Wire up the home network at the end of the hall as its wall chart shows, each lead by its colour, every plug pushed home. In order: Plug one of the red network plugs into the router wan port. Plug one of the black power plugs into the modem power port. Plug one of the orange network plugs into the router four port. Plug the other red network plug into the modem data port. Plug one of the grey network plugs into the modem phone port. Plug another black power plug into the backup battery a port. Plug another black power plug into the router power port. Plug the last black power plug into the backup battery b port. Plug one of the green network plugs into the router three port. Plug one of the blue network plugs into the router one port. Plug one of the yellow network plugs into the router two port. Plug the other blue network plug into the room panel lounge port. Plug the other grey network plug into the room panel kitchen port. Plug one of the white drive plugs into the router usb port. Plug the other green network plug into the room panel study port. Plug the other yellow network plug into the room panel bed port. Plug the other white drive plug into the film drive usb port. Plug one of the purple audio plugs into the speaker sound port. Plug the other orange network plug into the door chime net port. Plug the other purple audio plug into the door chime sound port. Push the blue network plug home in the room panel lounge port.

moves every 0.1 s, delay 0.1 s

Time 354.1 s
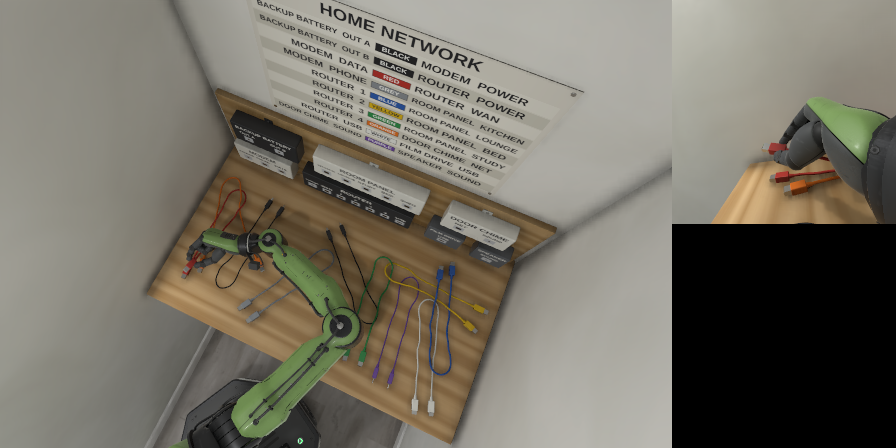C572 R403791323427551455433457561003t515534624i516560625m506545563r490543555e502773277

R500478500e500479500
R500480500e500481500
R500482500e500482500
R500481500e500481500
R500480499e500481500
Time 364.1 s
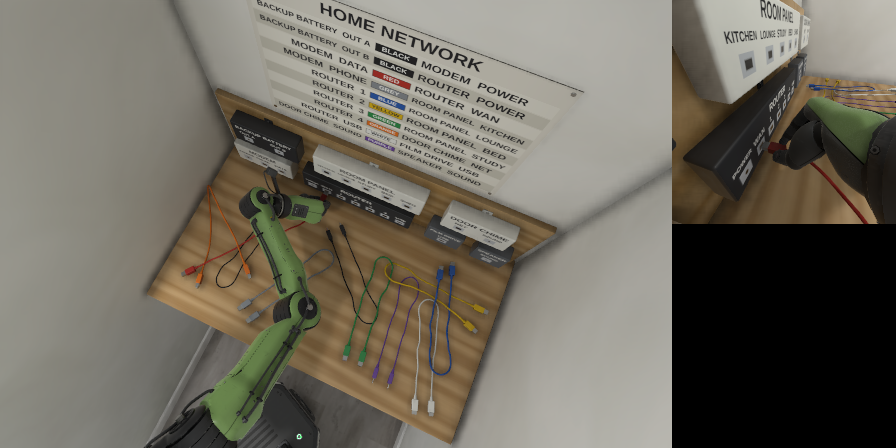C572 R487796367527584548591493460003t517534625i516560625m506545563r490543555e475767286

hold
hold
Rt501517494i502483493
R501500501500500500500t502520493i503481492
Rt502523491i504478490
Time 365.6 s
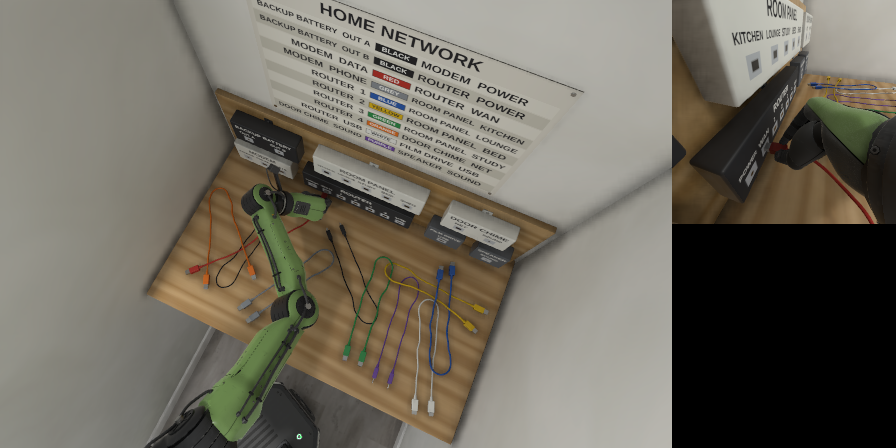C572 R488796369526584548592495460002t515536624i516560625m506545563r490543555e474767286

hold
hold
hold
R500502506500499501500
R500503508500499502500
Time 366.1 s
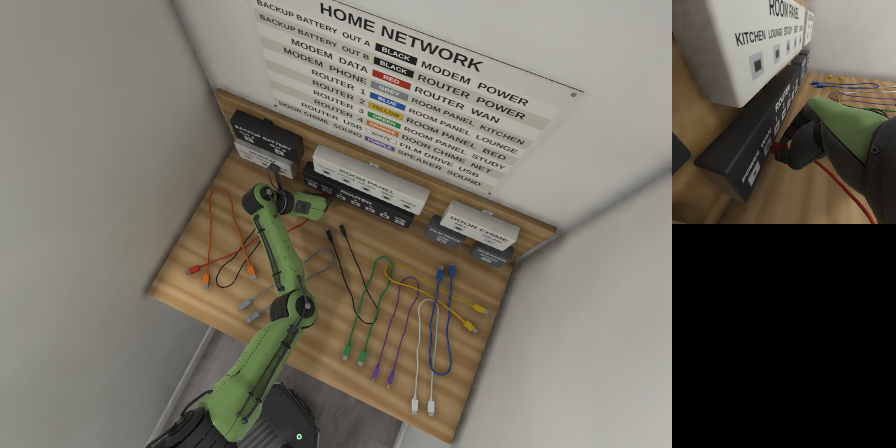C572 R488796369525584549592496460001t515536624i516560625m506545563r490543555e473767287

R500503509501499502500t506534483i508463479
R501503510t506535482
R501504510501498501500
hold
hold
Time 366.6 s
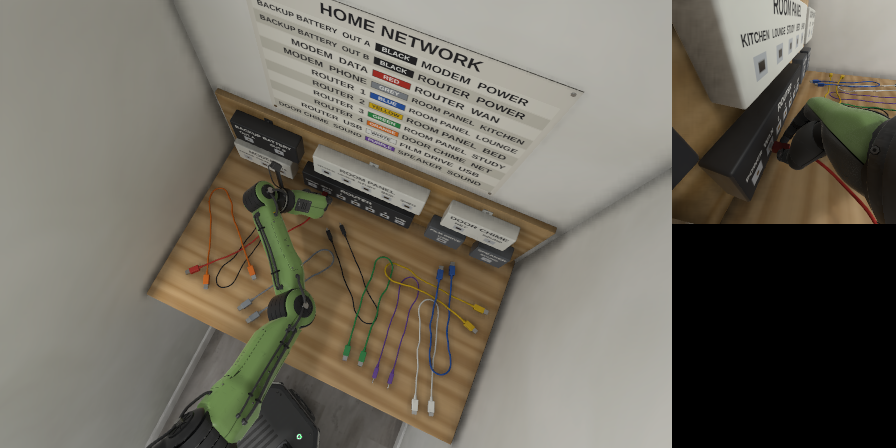C572 R488796370523584549592498460000t512538623i515562626m506545563r490543555e472767288

R501503507
hold
R500502508
R499501509501498502500
R499501510
R500502510
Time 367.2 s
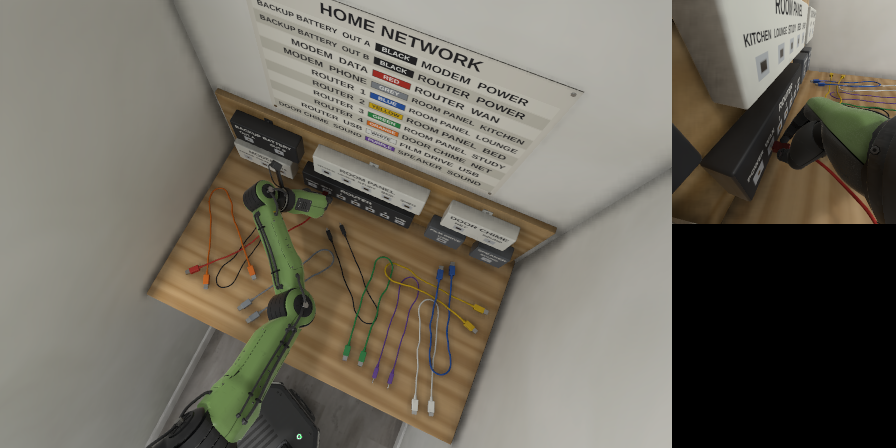C572 R488796371523585548592499460000t512540623i515564626m506545563r490543555e472766288

R500502509
hold
hold
R500502510
R500502511502498501500
R499502511
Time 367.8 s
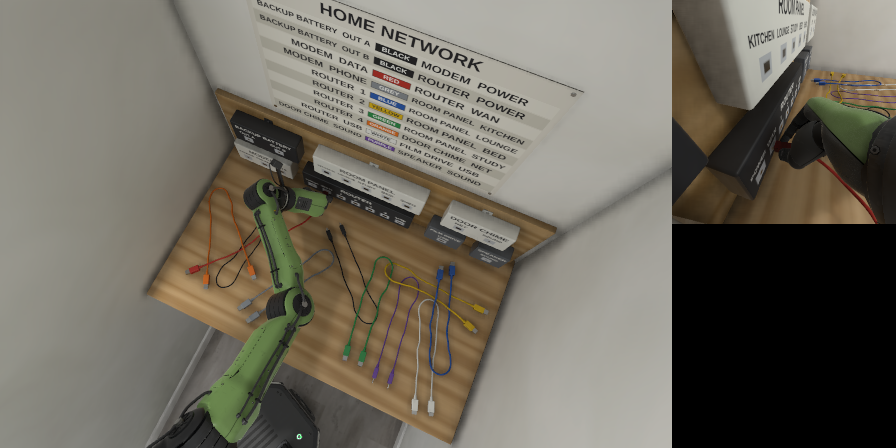C572 R488796372522585549592499460000t510541622i515565626m506545563r490543555e471766288

R500502511501498501500
hold
R500502510
hold
Rt511529484
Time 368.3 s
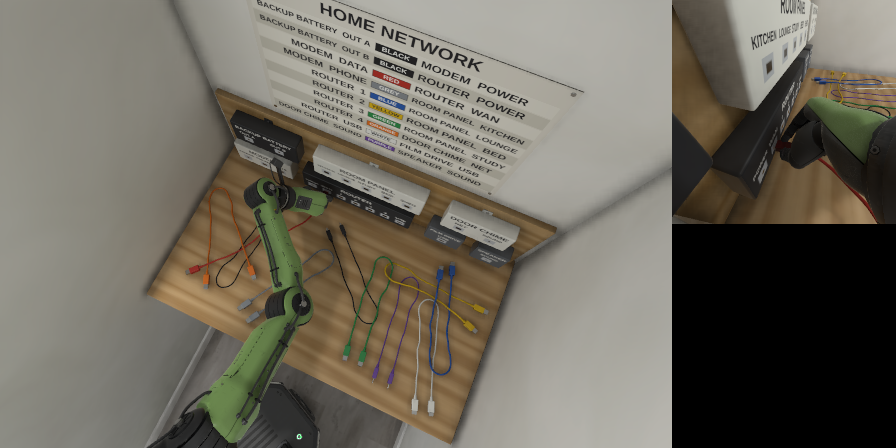C572 R487796372521585549592500460000t509542622i515566626m506545563r490543555e471766289

hold
R500501509
R503498506501498499500
R506494502500499497500t508523489i506466486
R506493502t503508497i502488497
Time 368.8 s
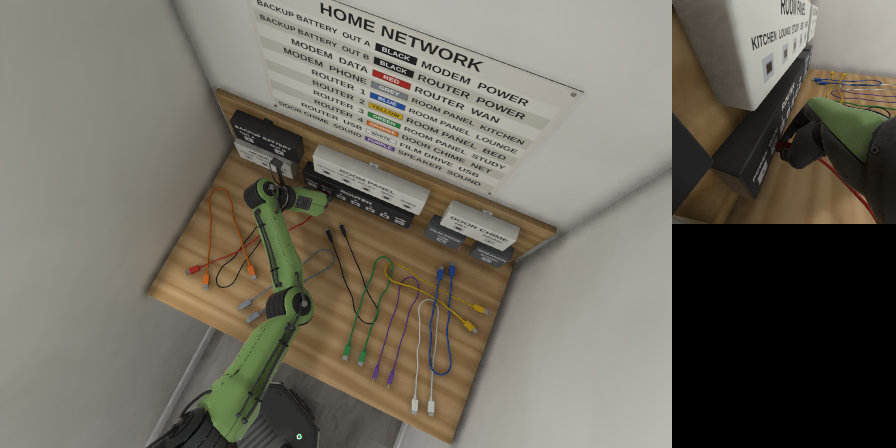C572 R488796372522585548592499460000t508541622i515565626m506545563r490543555e471766289

Rt500501499i499502500
Rt502500499i500504500
R502498500t502499499i500506500
Rt501492501i500505500m500500502r500499502
Rt503491502i500499500m500499505r500499505
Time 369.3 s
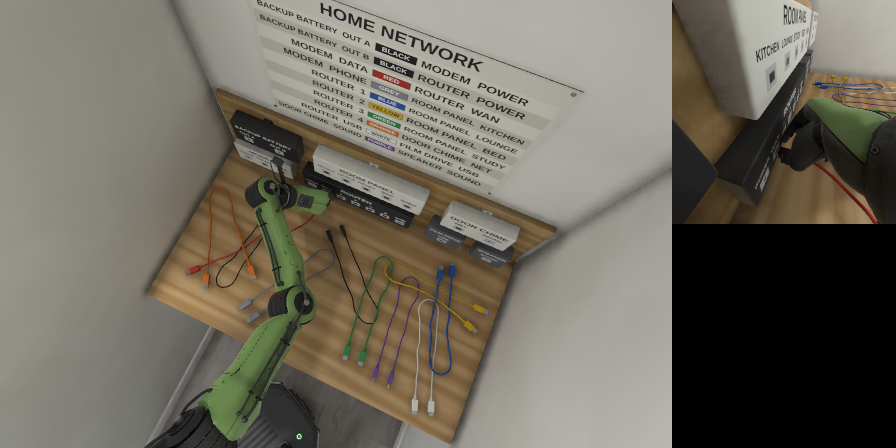C572 R489794373523584549592498460005t509538621i515569626m506545563r490543556e472765288

R499500500t505492503i500497500m500498507r500497506
Ri500496500m500499507r500498506
Rt503497501m500500505r500499505
Rm500501503r500500504
Rt501499500m500500502
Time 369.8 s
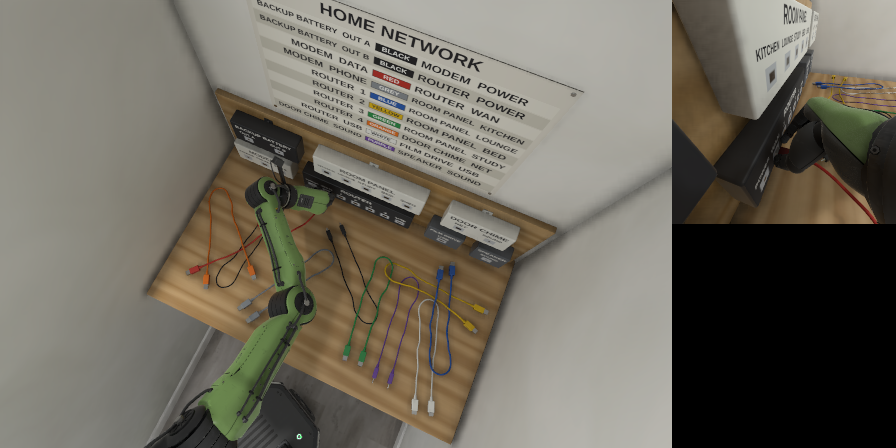C572 R489794373523584549592498460011t514529624i515566626m507544572r490540565e472765288

Rm500500502
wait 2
R494506487501501497500
R490512476501502494500
R492510480501502496500
hold
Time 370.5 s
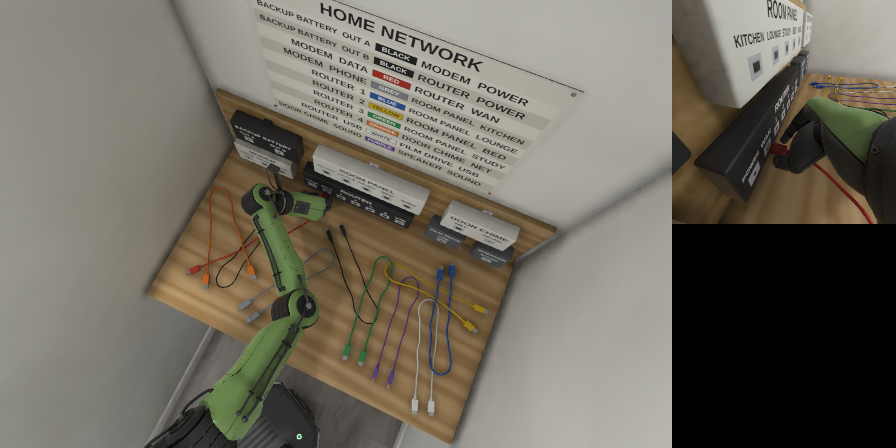C572 R487797367528582549591493459011t515529624i515566626m507543574r490540566e475769285

hold
Rt501504500i501494499
Ri501493499
Rt500504500
Rt500504500i500496500
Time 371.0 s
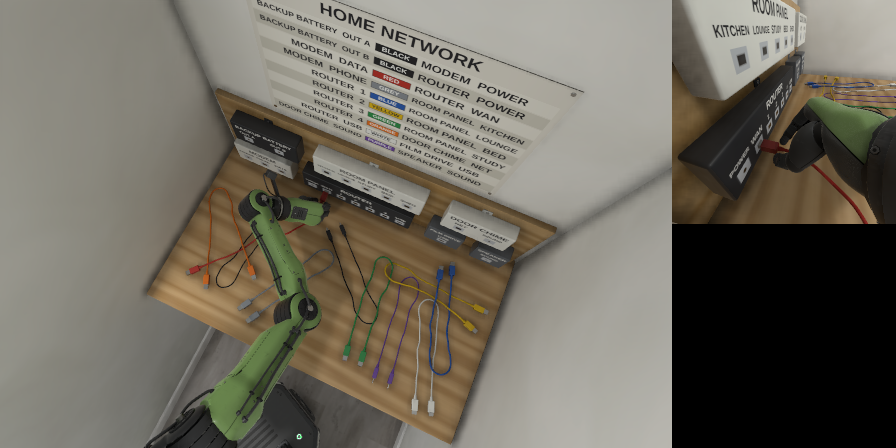C572 R487798366529582549591494458005t515532624i516560625m507543574r490540566e475769285

Ri500497500
Rt500504500i500500501
Rt500501500i500499500
Rt501508497i502490496m500500499r500500499
Rt502512495i503485494m500500497r500500497
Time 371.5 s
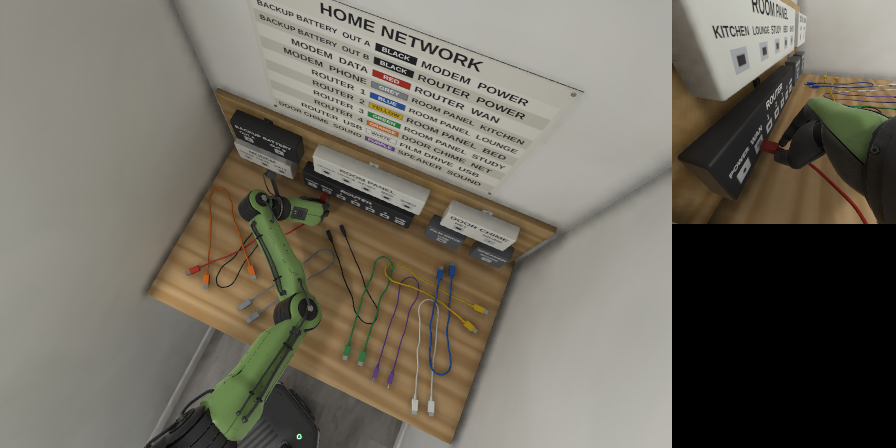C572 R487798366529582549591494458001t515535624i516558626m507544574r490540566e475769285

Ri502488495
Rt501513495i502486495m500500497r500500497
Rt501516494i502484493m500500497r500500497
Rt501510497i502490497m500500497
Rt501513496i502488495m500500497r500501497
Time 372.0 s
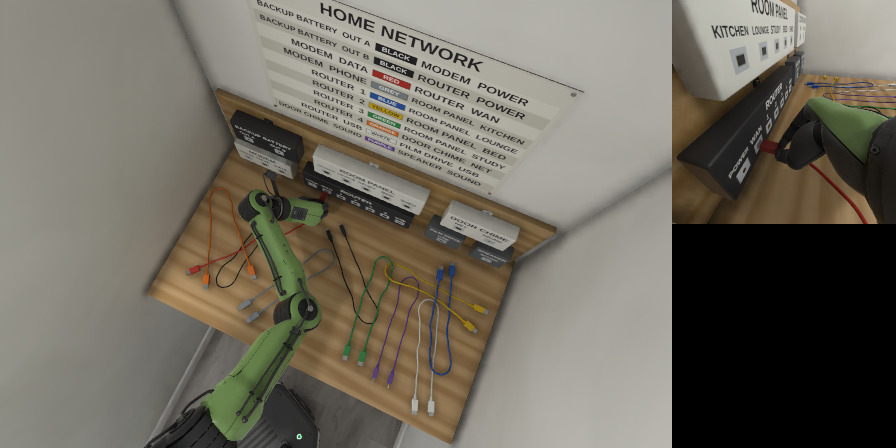C572 R487798366529582549591494458000t515538623i516554624m507544569r490540561e475769285

Rt502516494i503484493m500500497r500501497
Rt502522491i504478490m500500497
R501500503t504530485i506471484m500500497r500501498
R501500506500499501500t505534482i507468480m500500497
Rt504532484i506470482m500501498r500501499
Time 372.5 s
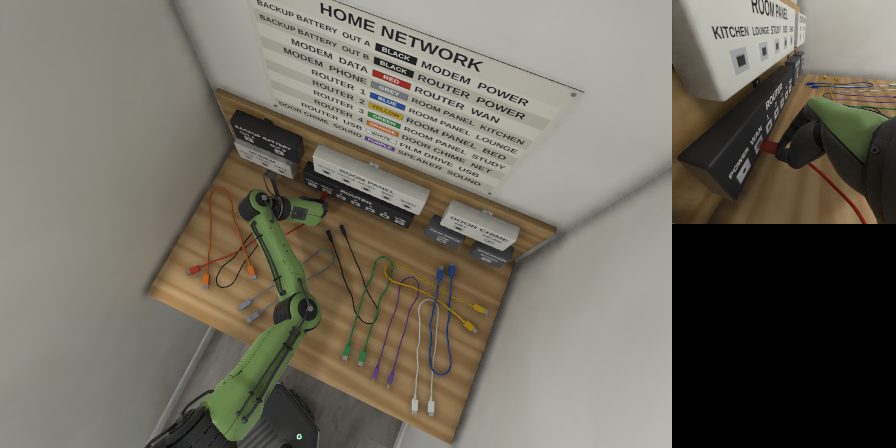C572 R486797366528583549591494458000t515540623i516554624m507544564r490542557e475768285

Rt504527487i506473485r500501499
Rt504528486i506471484r500501500
Rt503525489i505474487
Rt503520492i504479490m500500501r500500501
R502501506501500501500t502514495i503483493m500499502r500499502
R502501507t501509497i502488496m500499503r500499502
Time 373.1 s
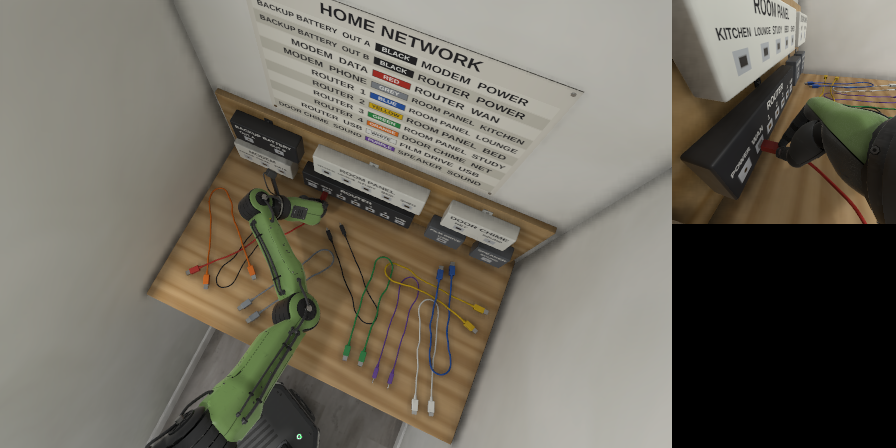C572 R486797366528583549591495458000t514540623i516555625m507545564r490543557e474768285

R502501508501499501500t501504499i501493498m500499503r500499503
R502502507500499501500m499500504r500499503
R502501506r500499503
Rm500500502
Rm500500502
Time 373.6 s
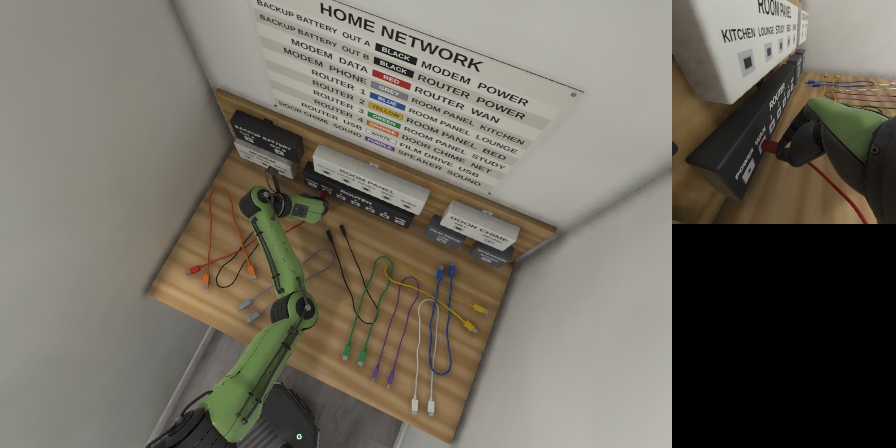C572 R487797367527583549591496458000t514540624i516556626m506544570r490541562e474768286

hold
Rr500500501
Rt501502499i501495498m500500501
R502502505t501497500i500500499m500500502r500500503
R502501505500500500500t501489501i499508500m500500502r500499503
Rt501488501i499509500m500500502
Ri499510501m500500502
Rt500497500i499509501r500500501
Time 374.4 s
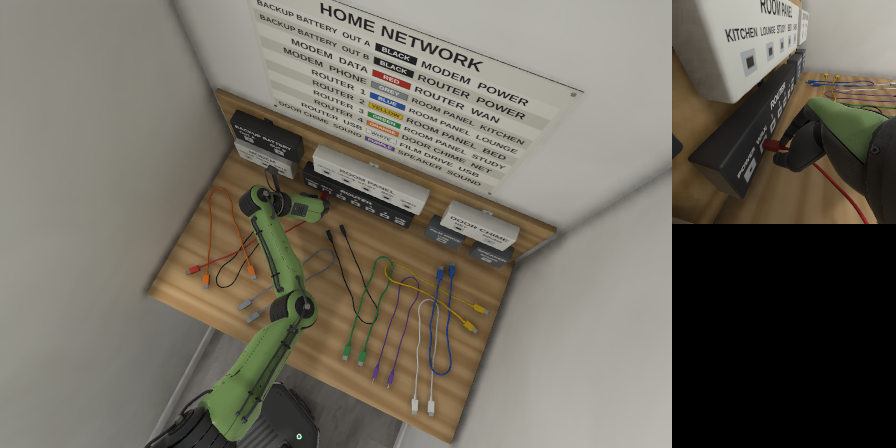C572 R486797368526583549591496458009t515528624i516561624m506544574r490540566e473768286

R503501503i499509501
R503501502i499509501
R501497499501500499500
R496491493501499497500i500498500
R494486489504497494500i500496500
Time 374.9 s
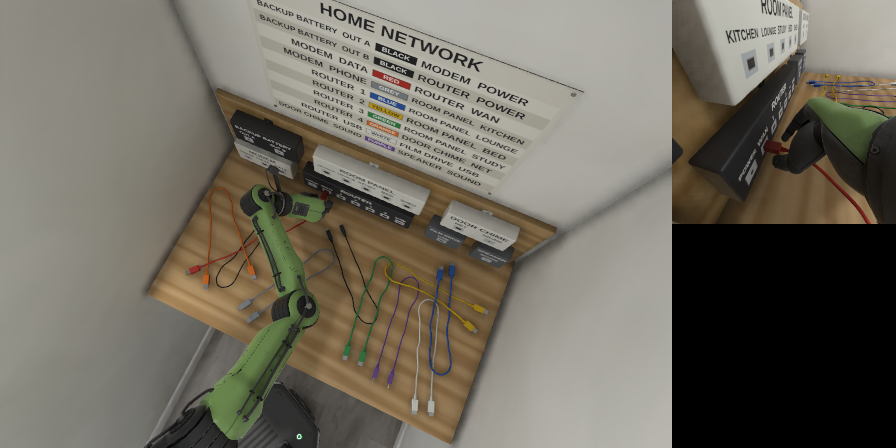C572 R486795367528582550591495458014t515528624i515569625m506544574r490540566e475768286

R494485486506495492500i500496500
R493486484510492490500
R491486482513489488500
R488485483513488490500
R488487487511489493500
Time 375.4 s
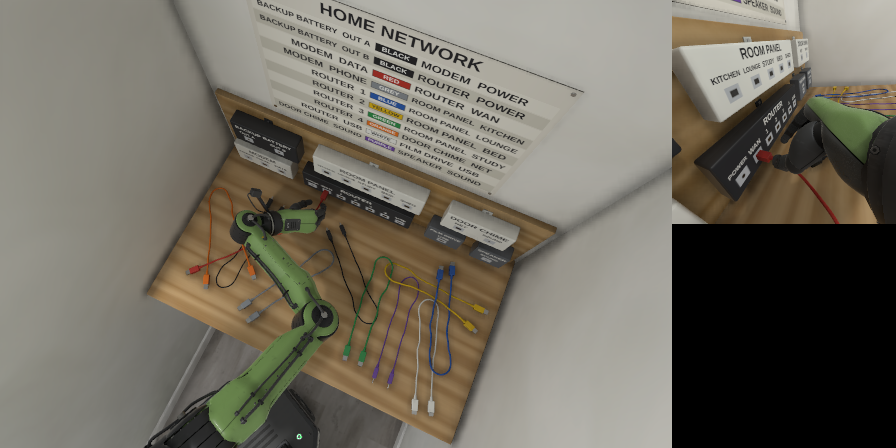C572 R483788360532567566594485469012t515528624i515566625m506544574r490540566e486765279

R491492493507493497500
hold
hold
hold
hold
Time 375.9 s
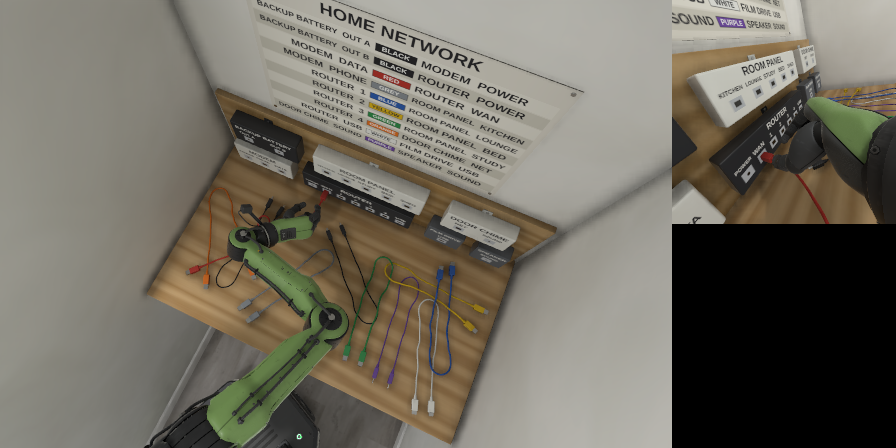C572 R480785358529560574596484476012t515528624i515566625m506544574r490540566e492761276

hold
B499500504
B497500517
B495500535
B492500550
R498499500 B490499561
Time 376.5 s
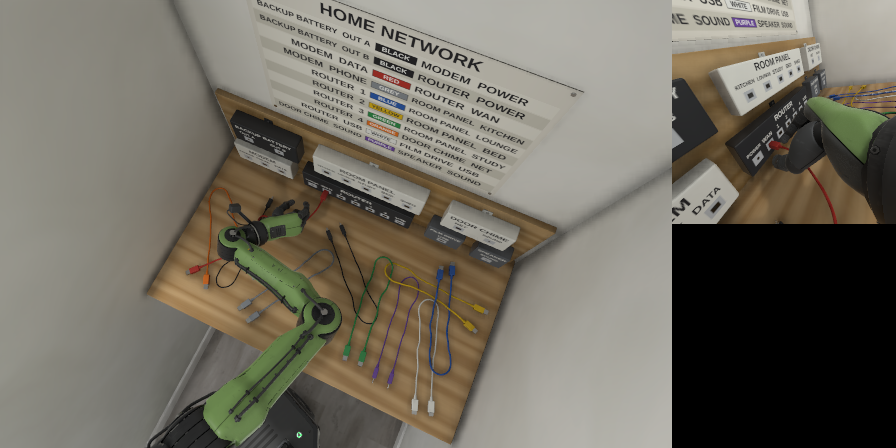C572 R469785361524560576597484482012t515528624i515566625m506544574r490540566e488761279

B489499566
B490499565
B491499558
B493500545
B495500529
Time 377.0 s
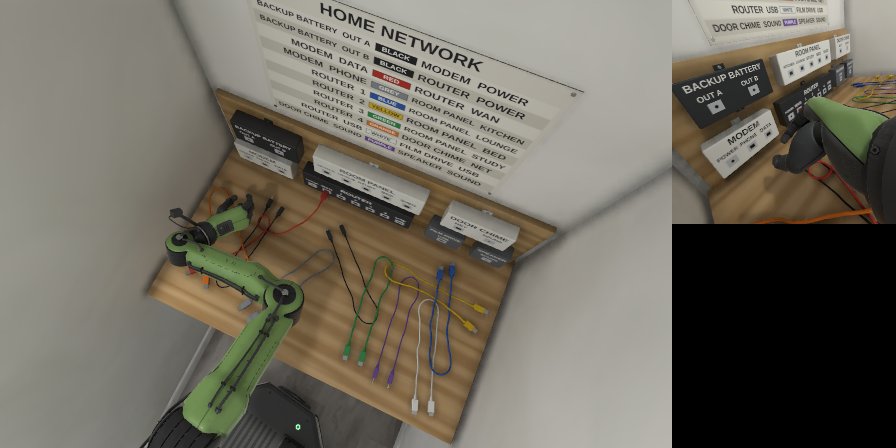C572 R430785364506560579599484505012t515528624i515566625m506544574r490540566e467761289

R501500500
R502501500
R501501500
hold
hold
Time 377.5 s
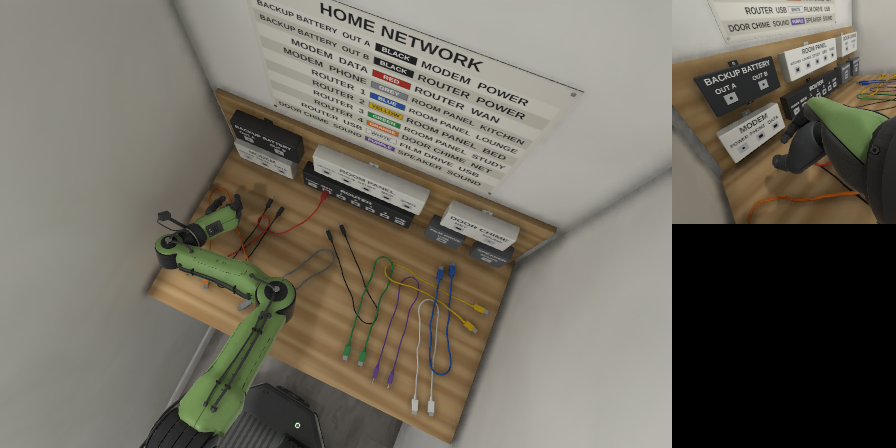C572 R425785364504560580598484508012t515528624i515566625m506544574r490540566e463761291

R508506499500504500500i500499500
R518514499501508501500t500509498i501491498m500500499r500500499
R529521500502513502500t500502500i500498500m500499500r501500500
R535524502504518503500t501510497i502490497m500500499r500500499
R534526503503522506500t500497501i500502501m500500501r500500501
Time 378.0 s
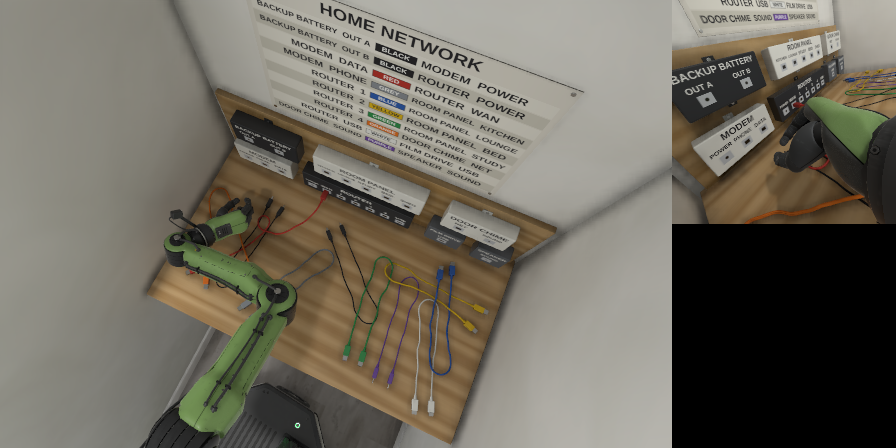C572 R437793364517558580598486489003t515533623i516560624m506543574r490540566e463764289

R527526504502523509500i499503501
R516523505500520509500
R507518504497515508500t500498500
R502513503496511506500r500500499
R500509502497507504500
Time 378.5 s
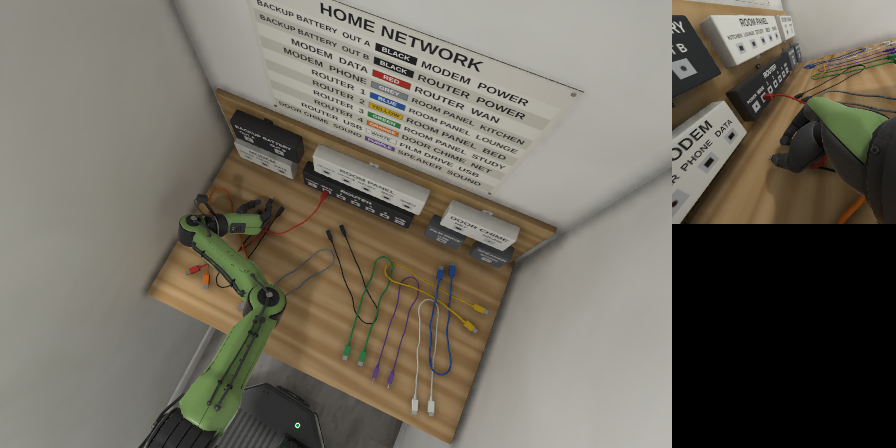C572 R445804366532562571591499459008t515530624i515562625m506544575r490540567e455770289

R500505501498504502500
hold
hold
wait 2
R499499500500500500500
hold
